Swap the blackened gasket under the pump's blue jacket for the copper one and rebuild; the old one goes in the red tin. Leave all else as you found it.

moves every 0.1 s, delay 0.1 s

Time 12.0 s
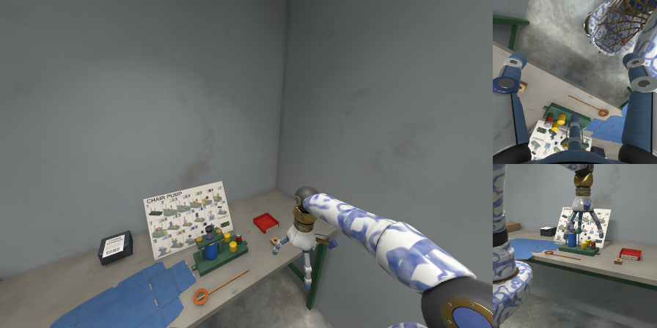C521 R548628352499600500417499444142t500418647i571541647m429541647e568556274 E466521

hold
B503496500
B510485500
B518471500
B525461500
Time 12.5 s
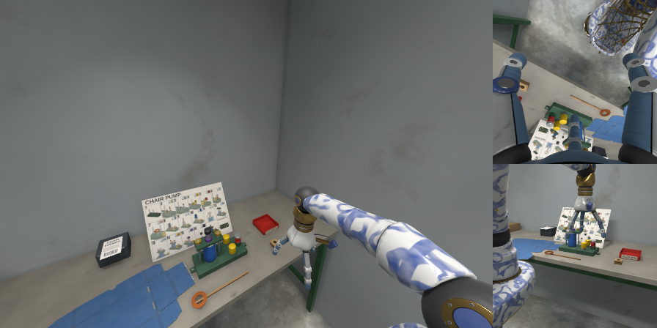C520 R548628352500600500417500444142t500418647i571541647m429541647e567556273 E466521

B528458500
B525461499
B519470499
B511483500
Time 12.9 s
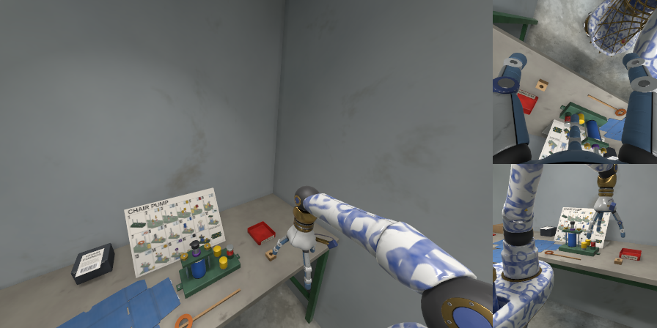C521 R548628352499600499417499444142t500418647i571541647m429541647e567556272 E466521

hold
hold
hold
hold
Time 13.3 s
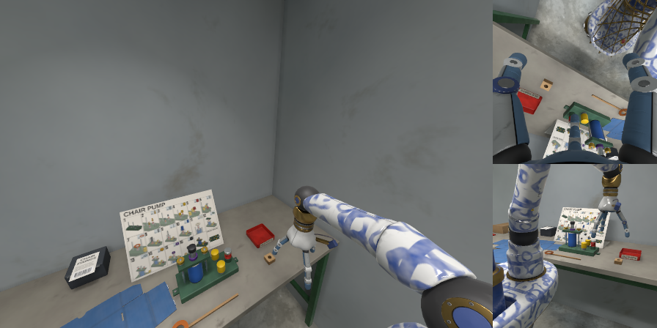C521 R548628352499600500417499444142t500418647i571541647m429541647e568556274 E466521

hold
hold
E502503
E517521
E540551
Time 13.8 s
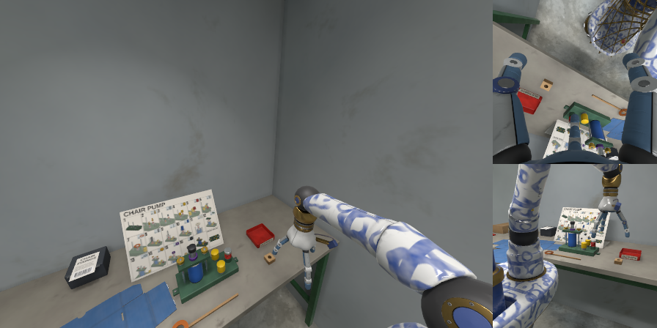C521 R548628352499600500417499444142t500418647i571541647m429541647e568556274 E466521

E564581
E578599
E576596
E558573
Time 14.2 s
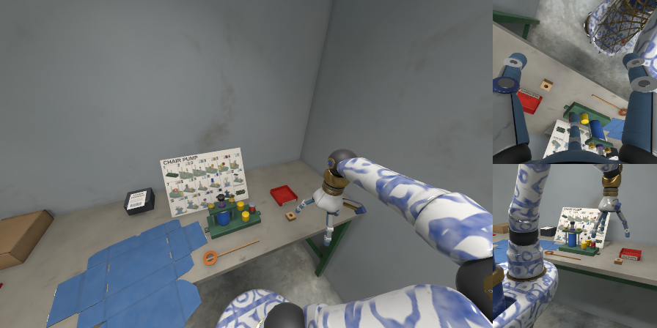C537 R575622341499600500407499464142t500418647i571541647m429541647e577549261 E479537

hold
hold
hold
hold
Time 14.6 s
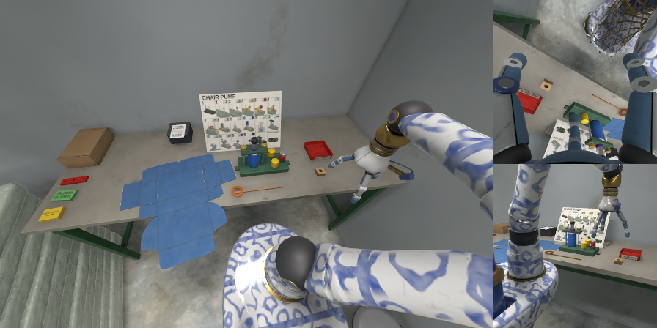C551 R596616328499600500401499483142t500418647i571541647m429541647e582544249 E490551

hold
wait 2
R491498505500504500500t500505500i495497500m505497500
R480496511500509500500t500511500i491495500m509495500
R469495518500513500500t500512500i490494500m510494500
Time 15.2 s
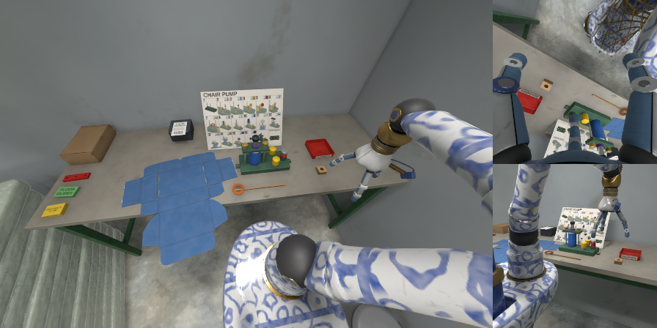C551 R595616328499600500401499486142t500419647i570540647m430540647e581543249 E490551

R462494522500517500500t500510499i491495499m509495499
R458493524500518500500t500507500i491495500m509495500
R457492524500518500500t500505500i490495500m510495500
R458492524500519501500t500505500i490494500m510494500
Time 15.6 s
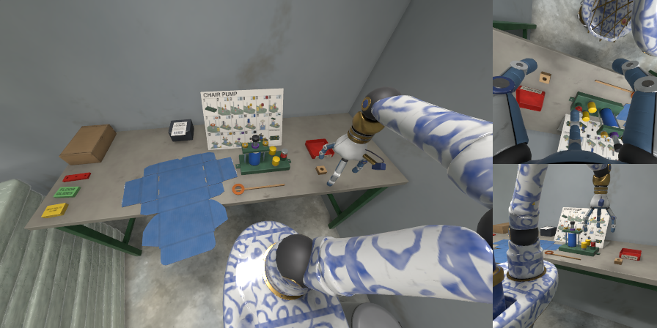C551 R580613337500600500400500509116t500433647i557533647m443533647e572536258 E490551

R459492524501519501500t500506500i490494500m510494500
R458493524501518501500t500507500i490494500m510494500
R458493524501518501500t500508500i490494500m510494500e464491523
R458493525500519500500t500509500i490494500m510494500e462493524
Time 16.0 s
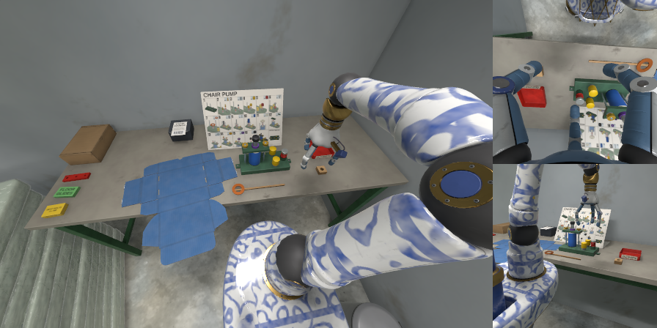C551 R562610347500600500407500536093t500440647i545526647m455526647e557530268 E490551

R458491524500519500500t500509500i490494500m510494500e480498522
R458491524501518501500t500509500i490494500m511494500e504503521
R459492524501518501500t500509500i489494500m511494500e515506525
R458492524501518501500t500512500i491495500m509495500e512508529
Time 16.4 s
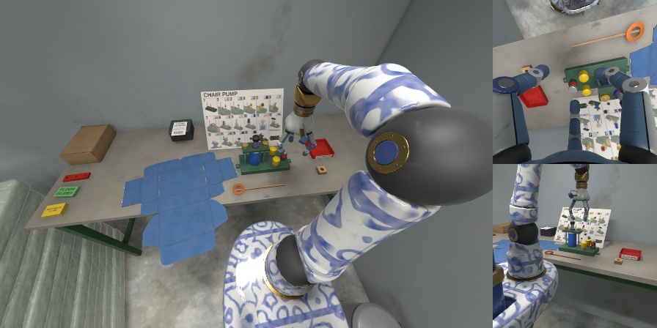C551 R544606358500600500421500561068t500451647i534519647m467519647e549529278 E490551

R456492524501519500500t500512500i495497500m505497500e507509532
R457492524501519500500t500512500i497498500m503498500e502510535
R458492524500518501500t500504499i494496498m506496498e497511535
R457492524500518501500t500516494i478487489m522487489
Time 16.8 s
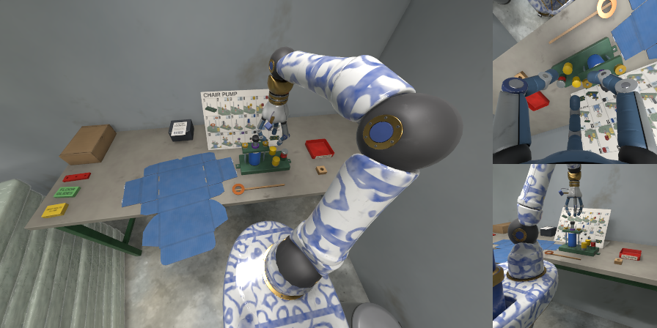C551 R526603368501600500440501580046t500465647i526515647m475515647e553533292 E490551

R458492523501519501500t500504500i500501500m499500500
R467494518501518500500t500510498i491495497m508495497
R477498512501515500500t500496503i511507505m488507505
R482504510501510501500
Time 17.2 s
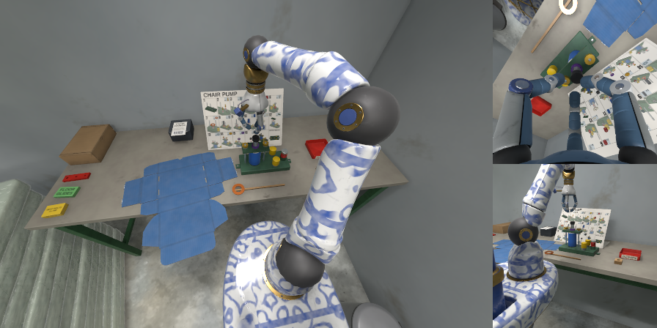C551 R510600378501600499464501593026t500475645i516510644m483509644e548539306 E490551

R484509510501505501500t500496502i509505503e499511517
R488515507
R493519504
R497512501
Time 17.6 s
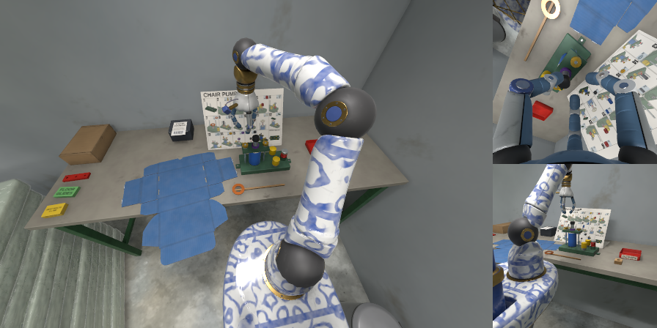C551 R503604382500600500473500596039t500472647i523514647m476514646e547543313 E490551

R500504500
hold
hold
R500505500
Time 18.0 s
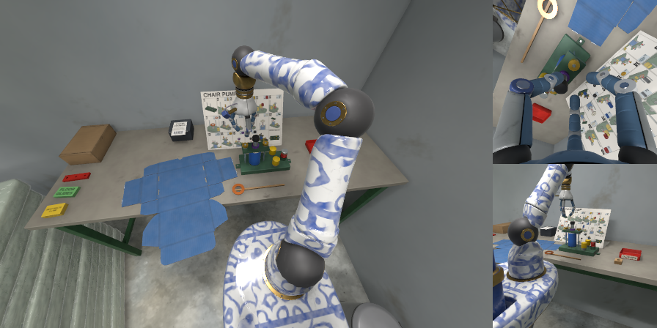C551 R502607382500600500473500596040t500472647i524514647m476514647e547543314 E490551

R500512499
R501516499
R501518499
R500523499
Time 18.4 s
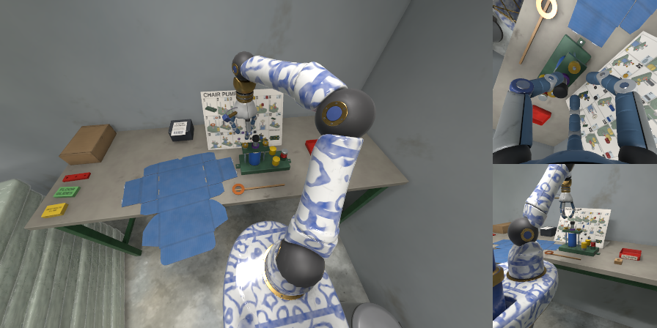C551 R502612382500600500473500596040t500472647i524514647m476514647e548544314 E490551

R500527500
R500527500
R500524500
R500517500
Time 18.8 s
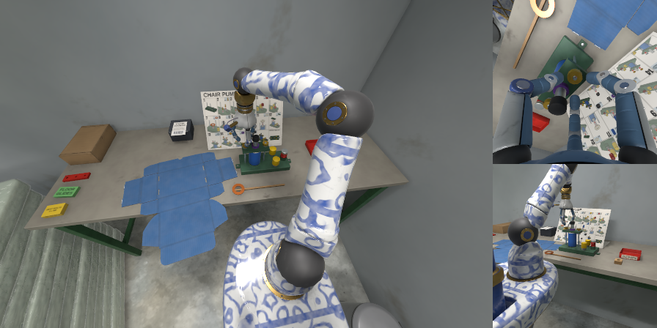C551 R502623382500600500473500596040t500472647i524514647m476514647e550546317 E490551

R500511500
R500506500
hold
hold
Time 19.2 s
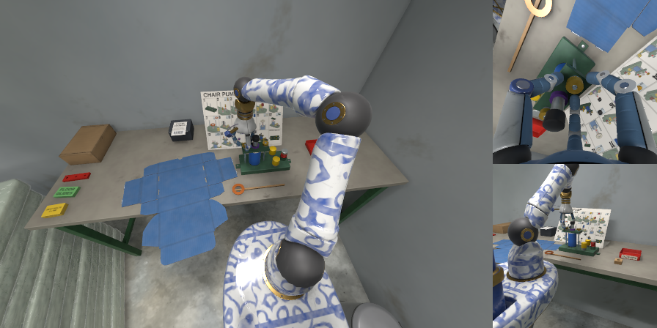C551 R502628382500600500473500596040t500472647i524514647m476514647e550547318 E490551

hold
Rt500505500i496497500m504498500
hold
Rt500505500i496497500m504498500
Rt500505500i495498500m504498500
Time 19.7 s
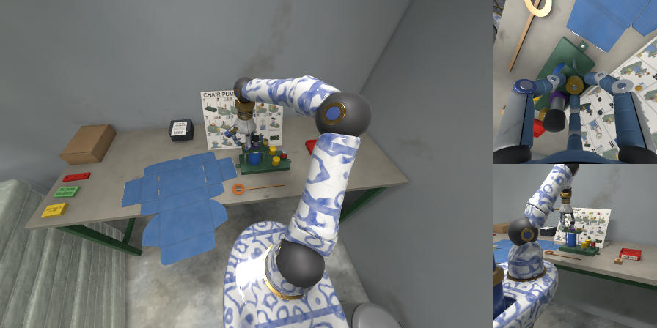C551 R502628382500600500473500596032t500476647i521512647m478512647e550547318 E490551

Rt500505500i495498500m504498500
Rt500505500i495498500m504497500
Rt500500499i495497500m504497500
Rt500504498i495497498m505497498
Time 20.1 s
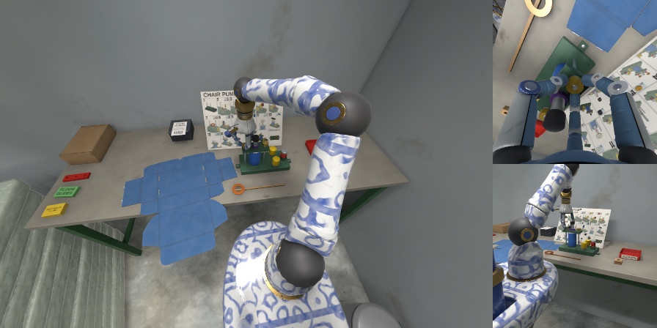C551 R502628382500600500473500596024t500480647i517510647m482510647e550547318 E490551

Rt500513494i486491492m514492492
Rt500521490i477487484m523487485
Rt500523488i474485482m526486483
hold
Rt500519490i478487485m522488486
Rt500515493i482489489m518491490
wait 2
R500500500500495500500
R500500500500490500500
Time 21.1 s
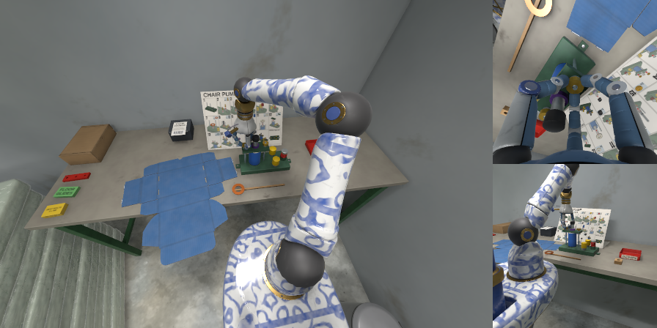C551 R502628382500600500473500596021t500482646i515509646m483509646e550547318 E490551

R500499500500489500500
R500499500500489500500t500516492i482487488m520492489
R500499500500488500500t500518491i480485486m523491487
R500499500500488500500t500520490i478482484m526491485
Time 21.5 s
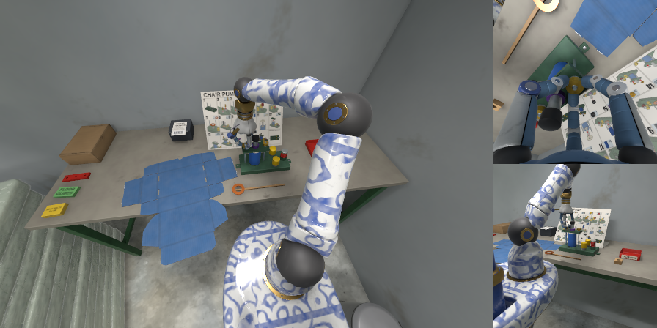C551 R502628382500600500459500591021t500482646i514511646m482507646e552548319 E490551

R500499500500488500500t500520489i478481482m528491483
R500499500500488500500
R500499500500488500500t500520489i479479483m529493484
R500499500500488500500
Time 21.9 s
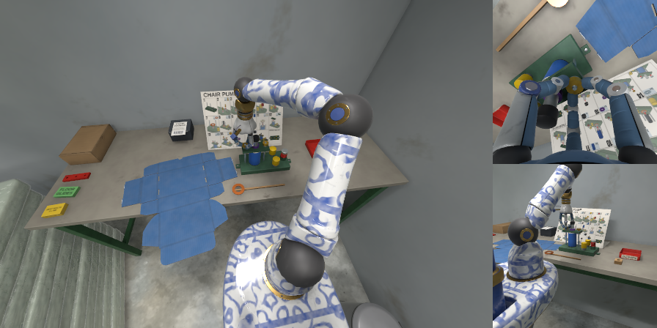C551 R502628382500600500444500583020t500482646i513512646m482506646e553549320 E490551

R500499500500488500500i481477483
R501499500500488500500
R501499500500488500500i483475483
R501499500501489500500
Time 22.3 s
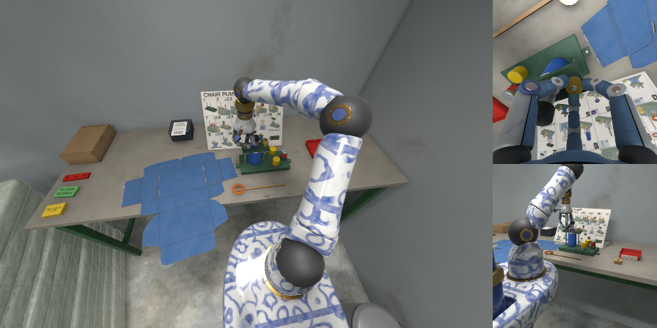C551 R502628381500600499430500572020t500482646i511513645m483508646e554550321 E490551

R500499500501491500500i484473483m529493483
R500499500500494500500
R500499501500495500500i485472483
R501499500500495500500
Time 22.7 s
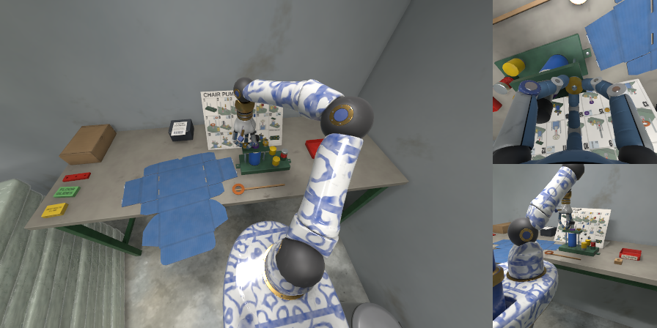C551 R502628381500600500422500563020t500482646i511513645m483508646e555551321 E490551

R501499500500495500500t499521489m527493484
R501499500500495500500
R500499499500492500500t499521489m522489486
R500499498500490500500i478479482m517486488
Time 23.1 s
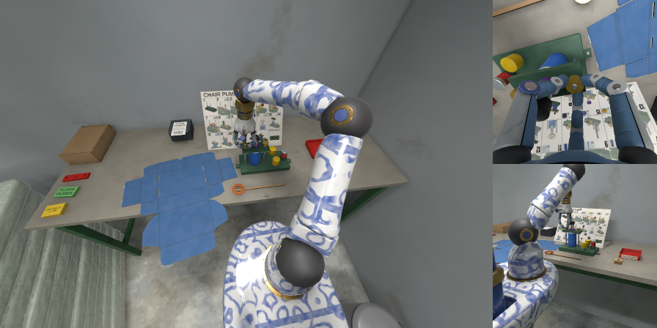C551 R502628382500600500419500558020t500481646i517508646m490513644e556552322 E490551

R500499498500493500500i476480482m514484489
hold
Ri476481482m513483489
hold
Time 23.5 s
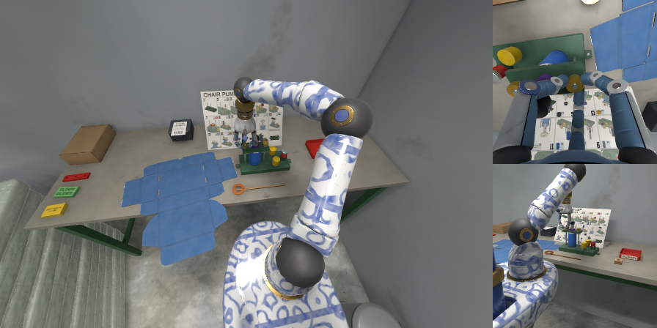C551 R502628382500600500413500550020t500481646i518507646m491513644e556552322 E490551

R500499499
Ri475482482m512482489
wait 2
R500500500i475482482m512481490
hold
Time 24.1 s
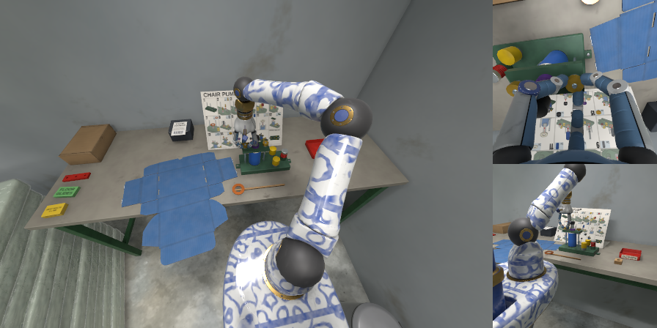C551 R502628382500600500413500550020t500481646i518507646m490512644e556553323 E490551

Rt501523488m511481490
hold
Rt501522489i476484483m512483490
R501499499500503500500t500511495i488492493m506493496
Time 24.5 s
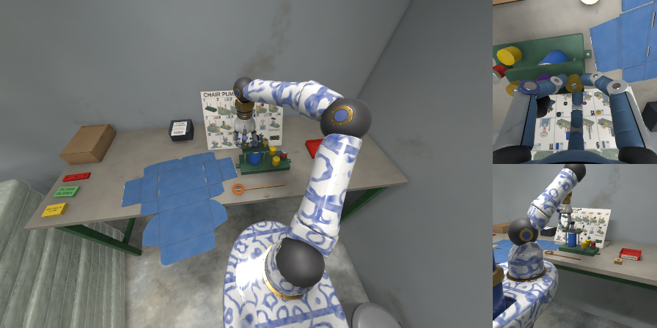C551 R502628382500600500413500550019t500480647i517507646m490511645e556553323 E490551

R501499498500508500500t500499500i500499500m501500500
R500500497500516501500i501500500m499500500
R500500498500525501500t500498500i502500500m499500500
R501500499500531500500t500498500i502500500m498499500
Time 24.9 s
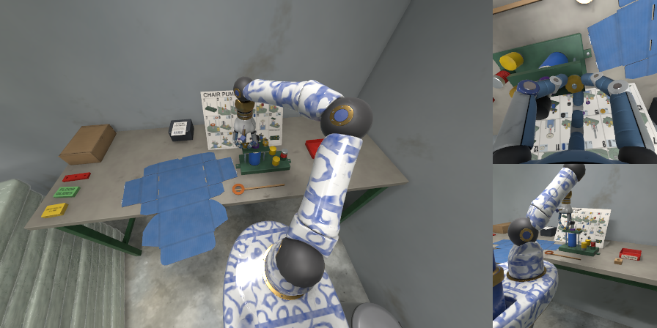C551 R502628382500600500420500560023t500479647i518508646m488514646e556552322 E490551

R500500499500532500500t500497500i503501500m497499500
R499499500500528500500t500492500i507505500m489502500
R496499501500521500500t500487500i511508500m481505500
R494500503500517500500t500484500i514511500m478507500
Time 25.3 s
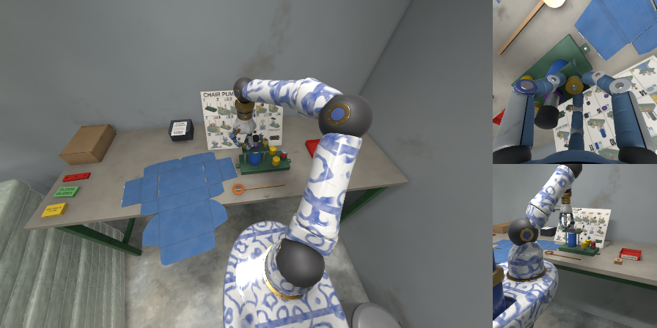C551 R502628382500600500453500588031t500475647i521509646m484515646e553549320 E490551

R492500504500516500500i512509500m485505500
R491499504500516500500m493503500
R491499505500516500500t500497500e495505507
R492500512500512501500e496511513
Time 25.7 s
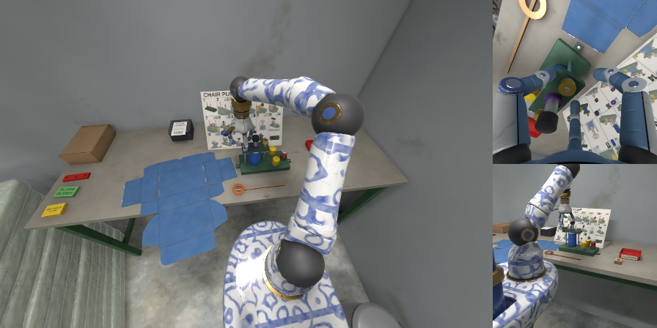C551 R499628383500600500477500597066t500459647i535520647m465521646e549549321 E490551

R493500523500506501500e494518519
R500500521e500517517
R511500509e510508506
R518499502
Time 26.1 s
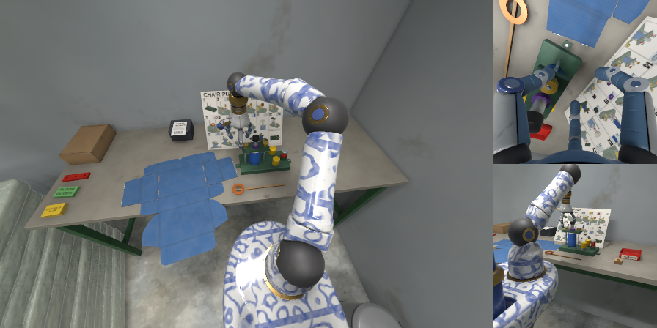C551 R497628390500600499488501599068t500458647i536521646m464521646e548555328 E490551

R522500504t500502499
R523500508
R518500509t500513498
R509500497t500516498
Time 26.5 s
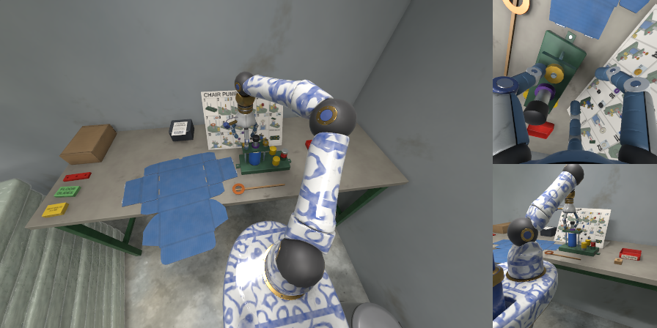C551 R503628392500600499489500599075t500447647i536521646m464521646e552556327 E490551

R501500478t500514498
R489500474t500509499
R474500484t500501500
R472500504t500496501
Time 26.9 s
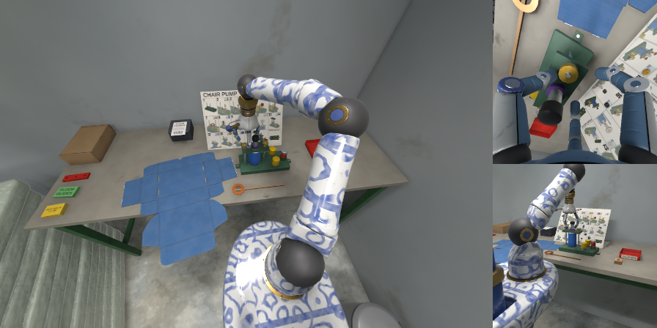C551 R504628386500600500488500599064t500464645i536521646m464521646e554552323 E490551

R483499520t500494501
R498500520
R511500509t500498501
R518499502
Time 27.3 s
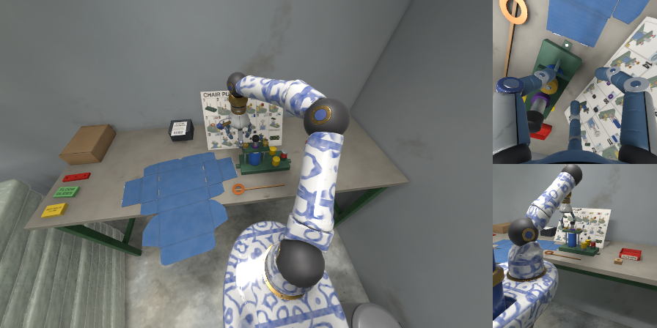C551 R497628390500600499488501599067t500459646i536521646m464521646e549556328 E490551

R523500504
R523500508
R518500510t500512499
R509500497t500515498
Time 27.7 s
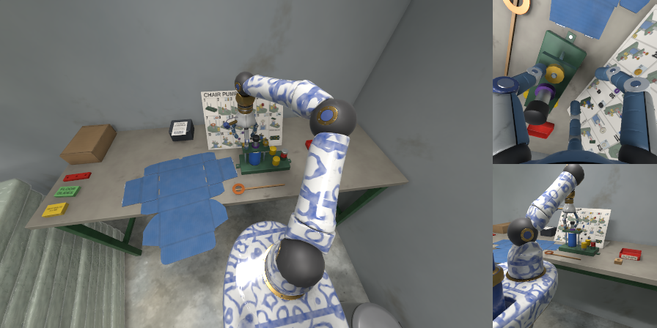C551 R503628391500600499489501599075t500447647i536521646m464521646e552556328 E490551

R502500478t500514498
R489500474t500509498
R474500485t500501500
R472500504t500496501
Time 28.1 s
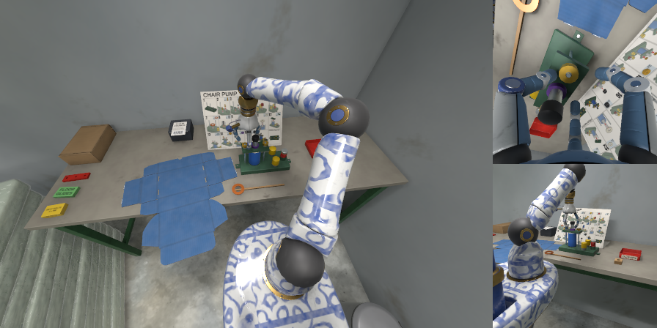C551 R504628386500600500488500599064t500463645i536521646m464521646e555552323 E490551

R482499520t500495501
R499500520t500496501
R511500509
R518499502e508495494
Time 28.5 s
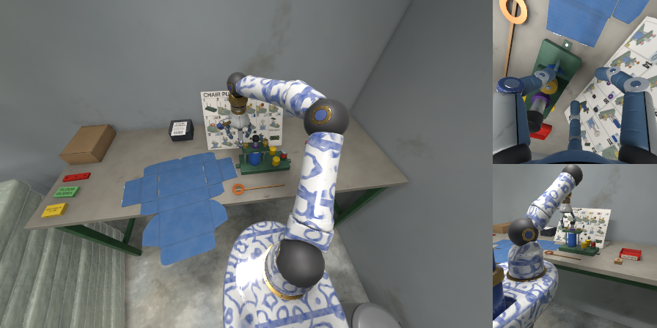C551 R497628390500600499488501599067t500459646i536521646m464521646e549557328 E490551

R523500504
R524500508t500505499
R518500509t500513499
R508500497t500515499
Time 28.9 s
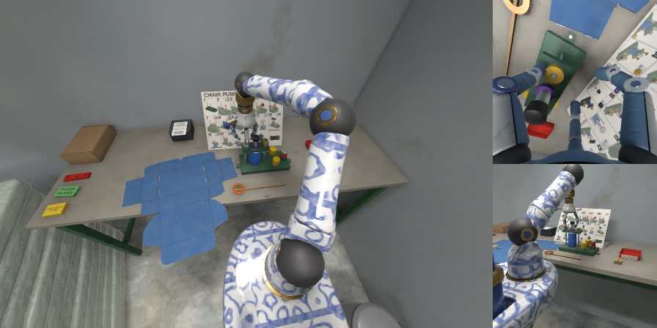C551 R503628391500600499489500599075t500447647i536521646m464521646e552556327 E490551

R502500478t500514498
R490500474
R474499484t500502499
R473500496t500496501
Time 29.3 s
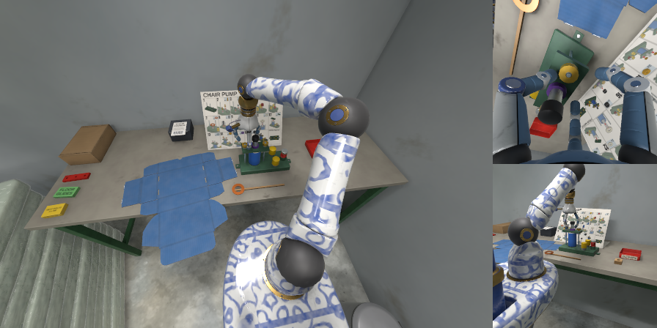C551 R504628386500600500488500599064t500463645i536521646m464521646e554552323 E490551

R487500499t500495501
Rt500496501
hold
Rt500499500
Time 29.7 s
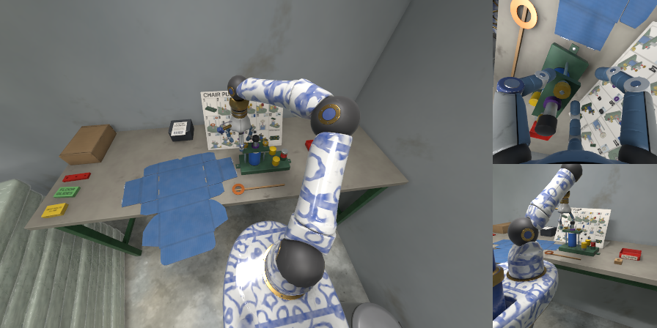C551 R497628384500600500488500599067t500459646i536521646m464521646e551552324 E490551

R498500509
R496500522
R501501521
R511500508
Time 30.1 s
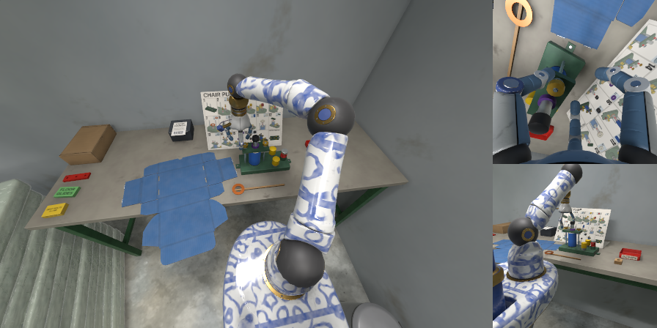C551 R496628389500600500488500599067t500458646i536521646m464521646e549555328 E490551

R518499501
R523500505t500501500
R523500509
R518500509t500513499
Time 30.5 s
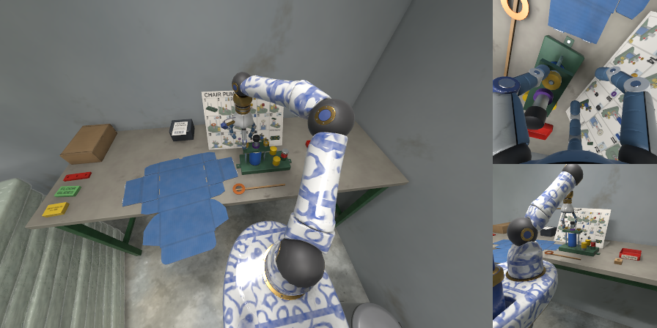C551 R501628391499600499489501599075t500447647i537521646m464521646e552556328 E490551

R508500497t500516499
R501500478t500514499
R489499474t500509499
R475499485t500502500
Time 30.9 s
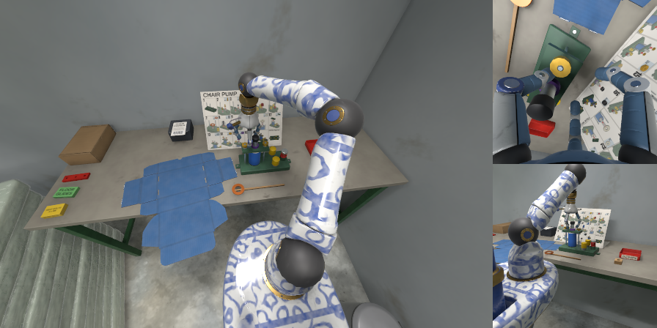C551 R505628388499600500488500599066t500461646i537521646m464521646e555554324 E490551

R472500504t500496500
R482500520t500494501
R498500520
R511500509
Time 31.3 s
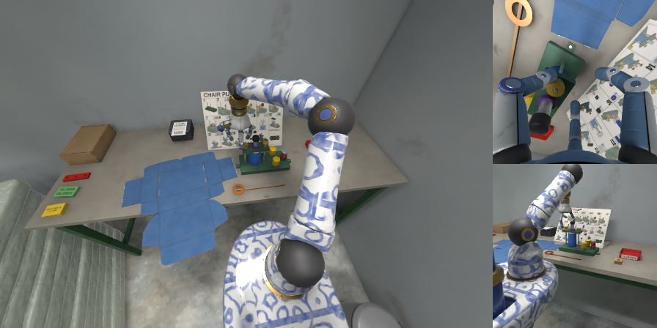C551 R496628388500600500488500599066t500461646i536521646m464521646e549555328 E490551

R518499502e507496494
R523500504
R524500508t500505499
R519500510t500512499
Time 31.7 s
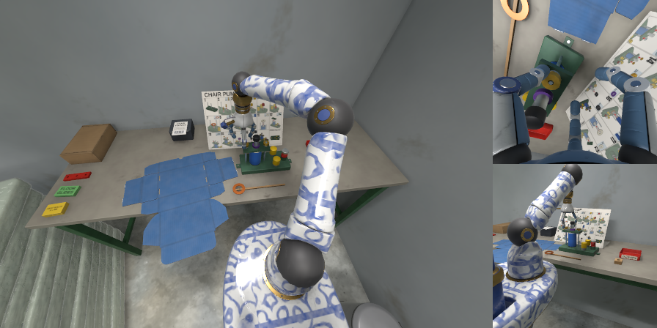C551 R501628391499600499489500599075t500448647i537521646m464521646e551555328 E490551

R508500497t500515498
R501500478t500513498
R490500474t500509498
R475500485t500502500
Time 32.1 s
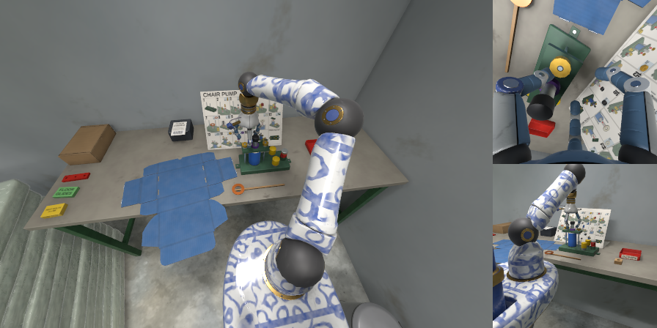C551 R505628388500600500488500599066t500460646i536521646m464521646e554553324 E490551

R472500504t500497501
R483499520t500495501
R498499520t500496501
R511500509
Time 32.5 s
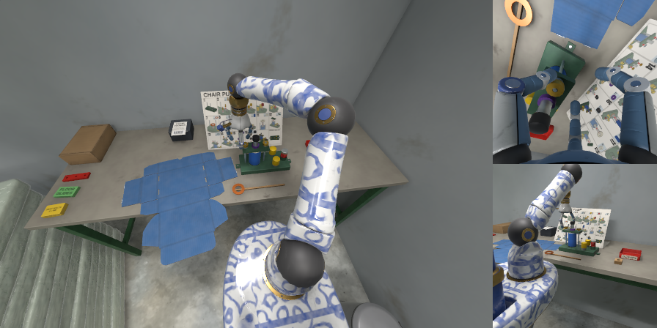C551 R497628389500600500488500599066t500461646i536521646m464521646e549555327 E490551

R518500502
R523500504
R524500508
R519501510t500512499
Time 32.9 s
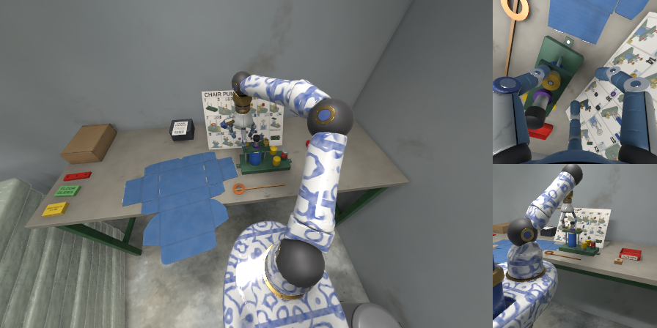C551 R501628391499600499489501599074t500448647i536521646m464521646e552556328 E490551

R509501497t500515499
R502500478t500514498
R490499474t500509499
R474499485t500501500
